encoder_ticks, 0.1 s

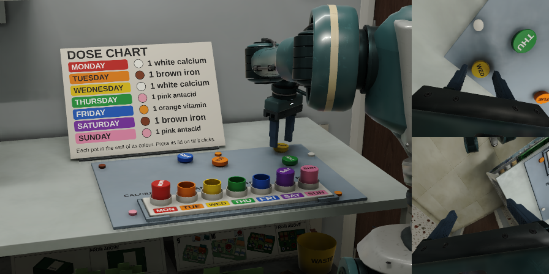R joints 95 40 -84 114 -83 96 -105, 396 -129 239, 0 0 -100, 0 100 0, 110. L joints 75 21 -87 35 -98 77 -112, 629 267 40, 2 2 -100, -79 61 0, 55. Torso joints 414. Base. Camera -1117 333 641, 94 7 -32, 8 -100 1
3125,2500,1089,3348,1102,3145,854,110,2904,2284,1062,2451,933,2922,768,55,414,0,0,2048

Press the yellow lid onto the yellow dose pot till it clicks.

3125,2500,1089,3349,1102,3145,855,110,2894,2274,1061,2433,933,2910,760,55,414,0,0,2048
